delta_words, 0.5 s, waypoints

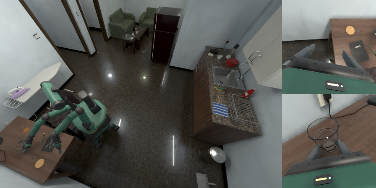R -1570 1552 160, -56 59 -58, -71 0 70, 62. L -950 1311 143, -28 87 -41, -82 0 57, 110. Base. Camera 2339, 0 82 57, 100 0 0

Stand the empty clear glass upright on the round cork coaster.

R up 37 tipaway 0 close 6 L right 1 tipaway 0 B500500500
